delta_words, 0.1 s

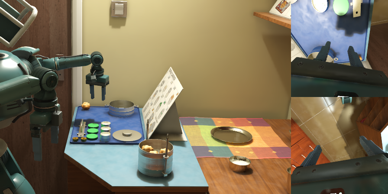R -264 522 1093, 1 100 1, 18 -1 98, 110. L -214 661 2010, 3 100 8, -94 0 33, 51. Base. Camera 797, 1 31 95, 100 -5 0

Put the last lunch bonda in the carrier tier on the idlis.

R right 0 L left 24 down 11 away 50 tipaway 1 B500500500
